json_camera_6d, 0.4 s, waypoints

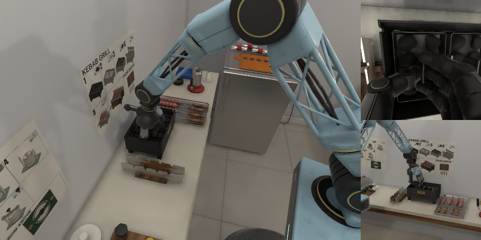R -147 55 985, -16 58 80, 28 -75 60, 1, tips 0 -10 175, 30 5 176, 0 14 179, -30 2 176. Base. Camera 1658, 4 -75 -66
{"arm": {"position": [-0.147, 0.055, 0.985], "rotation": [-0.947, -0.318, 0.047, 0.282, -0.749, 0.600], "gripper": 0.001, "thumb": [0.000, -0.010, 0.175], "index": [0.030, 0.005, 0.176], "middle": [0.000, 0.014, 0.179], "ring": [-0.030, 0.002, 0.176]}, "base": [0.000, 0.000, 0.000]}

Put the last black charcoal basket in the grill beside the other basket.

{"arm": {"position": [-0.148, 0.056, 0.986], "rotation": [-0.947, -0.318, 0.048, 0.281, -0.749, 0.600], "gripper": 0.009, "thumb": [0.000, -0.017, 0.174], "index": [0.030, 0.013, 0.176], "middle": [0.000, 0.019, 0.178], "ring": [-0.030, 0.009, 0.176]}, "base": [0.000, 0.000, 0.000]}
